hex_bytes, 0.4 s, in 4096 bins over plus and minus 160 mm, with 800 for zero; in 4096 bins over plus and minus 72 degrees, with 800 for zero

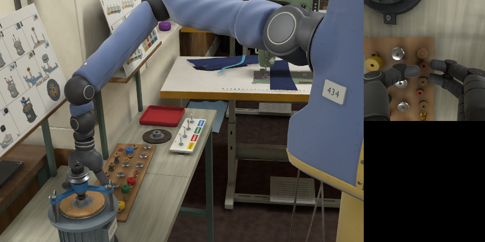R -334 903 1299, -3 99 -13, -97 0 24, 17, tips 0 -20 159, 15 19 160, -15 19 160. Base. Camera 936, -2 44 90, 100 4 0

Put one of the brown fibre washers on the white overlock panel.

7E17F58CB800800800E3F800800800800800800800800800800800800
